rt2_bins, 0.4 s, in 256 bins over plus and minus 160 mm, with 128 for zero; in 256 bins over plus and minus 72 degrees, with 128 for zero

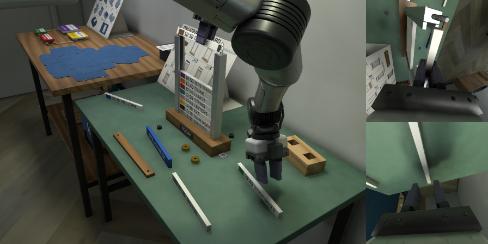R 445 -380 803, -8 -36 -93, 98 -20 -1, 30. L 473 -31 1069, -34 0 -94, -94 -2 34, 11. Camera -94 -813 1337, 46 73 -50, 85 -53 1

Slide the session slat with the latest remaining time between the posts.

0 133 151 116 143 125 127 173 132 126 124 128 128 128 254
